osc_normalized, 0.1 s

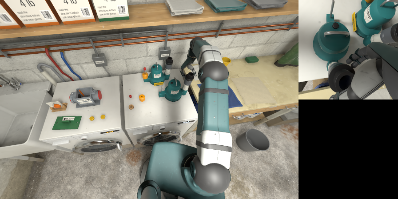R 689 60 227, -22 -56 -80, 29 74 -60, 78, tips 15 0 124, 21 93 125, 4 93 125. Base. Head 15 58. Camera 7 191 879, 51 14 -85, 26 -97 0

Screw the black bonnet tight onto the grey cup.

[-0.011, 0.001, -0.002, 0.002, 0.000, 0.320, -0.62, 0.000, 0.000, 0.000, 0.000, 0.000, 0.000, 0.000, 0.000, 0.000, 0.000, 0.000, 0.000, 0.000, 0.000]
